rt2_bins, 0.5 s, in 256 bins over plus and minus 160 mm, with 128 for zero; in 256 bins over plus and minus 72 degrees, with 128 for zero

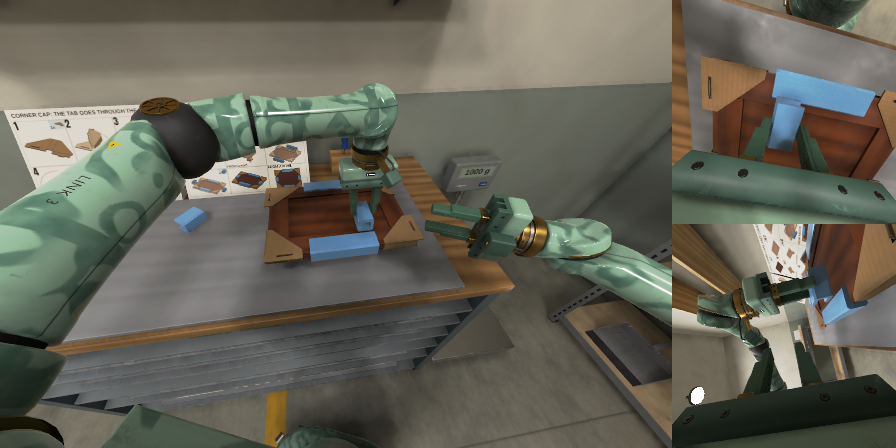R 478 -96 218, 9 100 0, -1 0 -100, 30. L 559 38 149, 0 -1 -100, -35 94 -1, 36. Base. Head 12 45. Camera 157 18 494, 69 15 -71, 21 -98 0

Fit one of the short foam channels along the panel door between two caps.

0 128 128 128 128 128 128 185 128 128 128 128 128 128 174 157 96 128 128 128
